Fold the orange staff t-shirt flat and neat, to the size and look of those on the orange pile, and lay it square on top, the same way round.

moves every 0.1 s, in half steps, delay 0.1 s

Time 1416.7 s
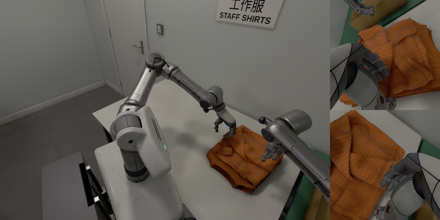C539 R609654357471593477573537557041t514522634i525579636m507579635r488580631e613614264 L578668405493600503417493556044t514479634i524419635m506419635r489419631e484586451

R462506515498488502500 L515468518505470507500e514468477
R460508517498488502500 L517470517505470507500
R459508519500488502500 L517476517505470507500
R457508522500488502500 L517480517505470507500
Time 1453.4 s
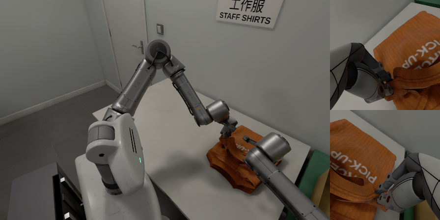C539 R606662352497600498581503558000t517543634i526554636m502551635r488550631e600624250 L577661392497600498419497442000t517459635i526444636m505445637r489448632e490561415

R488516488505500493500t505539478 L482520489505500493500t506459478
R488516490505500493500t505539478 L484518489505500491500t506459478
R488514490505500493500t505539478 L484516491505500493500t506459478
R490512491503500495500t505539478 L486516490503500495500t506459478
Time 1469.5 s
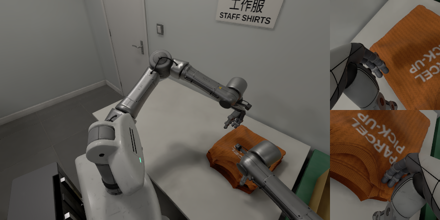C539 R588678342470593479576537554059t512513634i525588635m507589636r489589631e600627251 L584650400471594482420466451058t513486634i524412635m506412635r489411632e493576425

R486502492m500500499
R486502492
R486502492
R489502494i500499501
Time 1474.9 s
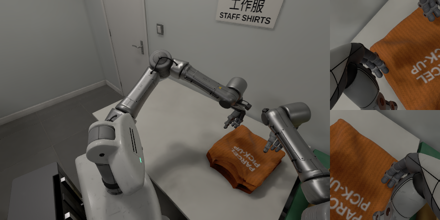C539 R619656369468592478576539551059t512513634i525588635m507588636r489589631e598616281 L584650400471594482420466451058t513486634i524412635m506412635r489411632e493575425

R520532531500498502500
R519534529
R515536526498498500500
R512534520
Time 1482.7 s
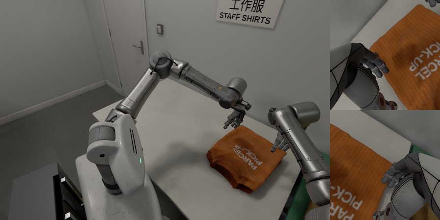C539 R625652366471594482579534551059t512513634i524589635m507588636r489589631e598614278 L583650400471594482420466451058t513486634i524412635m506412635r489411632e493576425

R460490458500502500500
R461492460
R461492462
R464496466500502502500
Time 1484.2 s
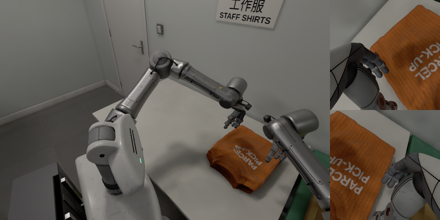C539 R612650353471594482580534549059t512513634i524589635m507588636r489589631e600613261 L584650400471594482420466451058t513486634i524412635m506412635r489411632e493576425

R487490486503498495500t499494500i500506500m500507500r500506500 L481492497501502496500t499506500i500494500m500494500r500494500
R482488481503498495500t499491500i500509500m500510500r500509500 L473488495503502495500t499509500i500491500m500491500r500491500
R480490477503498495500t498489500i500511500m500511500r500510500 L469490495503502493500t498511500i500489500m500489500r500489500
R481488475505498493500t498489500i500511500m500511500r500511500 L469486495503502493500t498511500i500489500m500489500r500489500
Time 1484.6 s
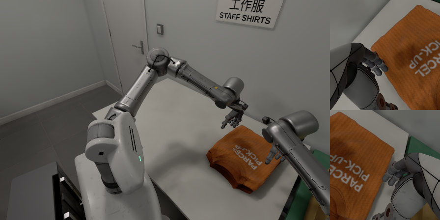C539 R610648350474595484581531550073t511507634i524596635m507596636r489596631e600612258 L580648399473595484419469451072t511493634i525405636m506405635r489404632e490573427

R479486473505498493500t498489500i500510501m500511500r500511500 L465486496505502493500t498511500i500489500m500489500r500489500
R477484471505498493500t498489499i500510500m500511500r500511500 L461486495505502493500t498511499m500489499r500490500
R474482468505496493500r500508500 L459484495505502491500t499508499i500493500m500491500r500492500
R474484466505496491500i500504499 L459484495505502491500i500495499m500495500
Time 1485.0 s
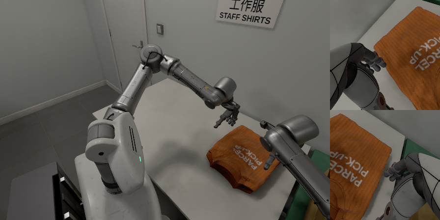C539 R606646344479597487581524553102t509492634i525610636m507610636r488610631e599611251 L573646398478597487416475451100t509507634i525392635m506391635r489390632e483571429

R474484466507496491500 L456484493505502491500
R474484466507496493500 L456484491505502491500e461486509
R474482466505496493500m500501500 L456482493505502491500
R474482464505498491500 L456482493505502491500
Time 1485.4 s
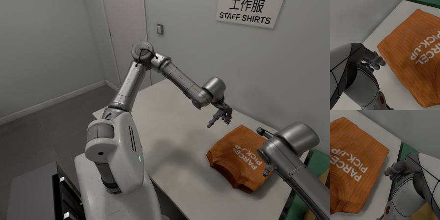C539 R601643338486599491581517556104t509490633i525612635m507612636r488613631e598610242 L565643397485599491414483452104t509510633i525388635m507387635r489387632e474568432

R474482466507498491500 L454484494505502491500
R474484468507496493500 L456484493505502491500
R474484468505496493500 L459484495505502491500
R477484470505498493500 L462486494505502493500
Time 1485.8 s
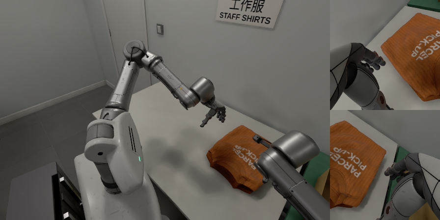C539 R597640331492600496581509559104t509490633i525613635m507613636r488613631e596608233 L557640396492600495412491452104t509510633i525388635m507387635r489387632e465567434

R479486471505498493500 L464486494505502493500
R479488473503498493500 L467488496505502493500
R481488475503498493500 L469488495503502493500
R482490481503498495500 L473490496503502495500
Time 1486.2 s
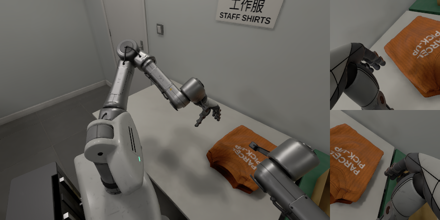C539 R593637325498600499580503560104t509490633i525613635m507613636r488613631e593607225 L550637395498600499411497454104t509510633i525388635m507387635r489387632e457567436

R485492484501498496500 L477492498
R492494489 L486496498502500498500
Le497496496
L498498500500500500500
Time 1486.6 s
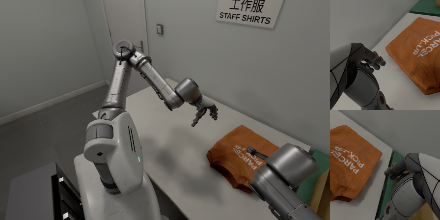C539 R591636322500600500579500561104t509490633i525613635m507613636r488613631e591605221 L547636395500600500411500454104t509510633i525388635m507387635r489387632e453567437

hold
L498498498
R496498501502500500500
hold
hold
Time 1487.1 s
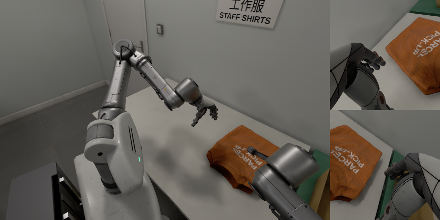C539 R591636322500600500579500561104t509490633i525613635m507613636r488613631e591605221 L547636395500600500411500454104t509510633i525388635m507387635r489387632e453566436

hold
hold
R498498498
hold
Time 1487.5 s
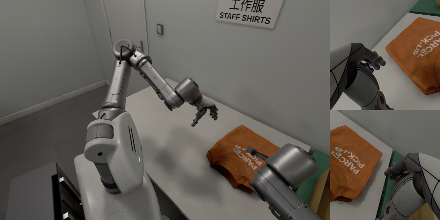C539 R591636322500600500579500561104t509490633i525613635m507613636r488613631e591606221 L547636395500600500411500454104t509510633i525388635m507387635r489387632e453566436

hold
hold
hold
hold
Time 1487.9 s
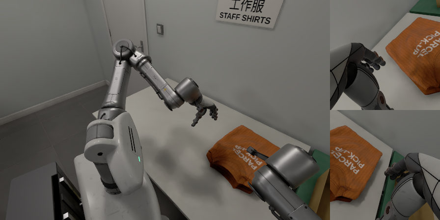C539 R591636322500600500579500561104t509490633i525613635m507613636r488613631e591606221 L547636395500600500411500454104t509510633i525388635m507387635r489387632e453566436

done
